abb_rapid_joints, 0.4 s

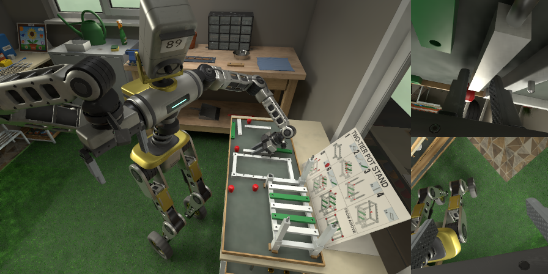R joints 20 128 15 117 -39 102 -149, 247 -319 474, 0 0 -100, 0 -100 0, 110. L joints 53 60 -86 75 111 -92 -140, 296 342 27, -61 -37 -70, 52 -85 0, 26. Torso joints 441. Base. Camera 612 -463 844, -48 59 -66, 78 62 -1
T_ROB_R: MoveAbsJ [20.5,128.4,15.4,117.3,-38.9,101.9,-148.8], vmax, fine, tool0;
T_ROB_R: g_MoveTo 110.0;
T_ROB_L: MoveAbsJ [53.3,60.2,-85.7,74.7,110.8,-92.2,-140.5], vmax, fine, tool0;
T_ROB_L: g_MoveTo 26.3;
Set_torso [440.5];
Set_base [0.0,0.0,0.0];

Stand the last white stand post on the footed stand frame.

T_ROB_L: MoveAbsJ [53.2,60.0,-85.7,74.4,110.8,-92.1,-140.6], vmax, fine, tool0;
T_ROB_L: g_MoveTo 0.3;
